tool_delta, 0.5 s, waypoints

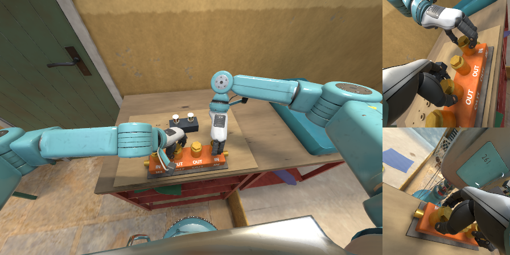R 96 421 255, -1 100 0, -17 0 -99, 43, tips 15 18 124, 24 76 125, 7 76 125. L -54 421 234, -1 100 1, -49 0 -87, 43, tips 15 -18 124, 24 -75 125, 6 -76 125. Base. Head -8 51. Camera 536, 0 78 63, 100 0 0

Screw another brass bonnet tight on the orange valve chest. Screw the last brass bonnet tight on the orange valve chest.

R500501499500501481481t501514498i499493499m500494499 L500499500499499475481t501486497i499507499m500507498 B499500500 E500500
